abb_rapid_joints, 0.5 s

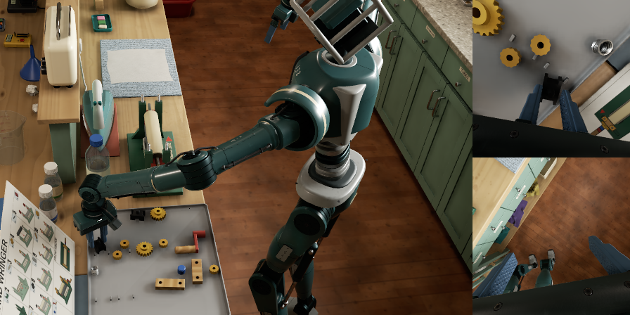R joints 132 75 -106 131 -78 93 -125, 356 -288 1193, 26 1 -96, 0 -100 -1, 110. L joints 78 70 -108 55 -75 64 -40, 427 610 898, 0 -1 -100, 39 92 -1, 28. Torso joints 488. Base. Camera -415 1521 2286, 33 -68 -65, -86 -50 9
T_ROB_R: MoveAbsJ [132.0,75.4,-105.9,130.8,-78.1,92.8,-125.0], vmax, fine, tool0;
T_ROB_R: g_MoveTo 110.0;
T_ROB_L: MoveAbsJ [78.3,69.8,-107.6,55.1,-75.4,64.3,-40.4], vmax, fine, tool0;
T_ROB_L: g_MoveTo 28.1;
Set_torso [487.8];
Set_base [0.0,0.0,0.0];

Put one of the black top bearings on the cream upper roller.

T_ROB_R: MoveAbsJ [132.0,75.3,-105.9,130.8,-78.1,92.8,-125.0], vmax, fine, tool0;
T_ROB_L: MoveAbsJ [77.7,69.3,-107.3,54.3,-75.2,64.3,-40.7], vmax, fine, tool0;
T_ROB_L: g_MoveTo 0.1;
Set_base [-0.2,-0.1,0.0];
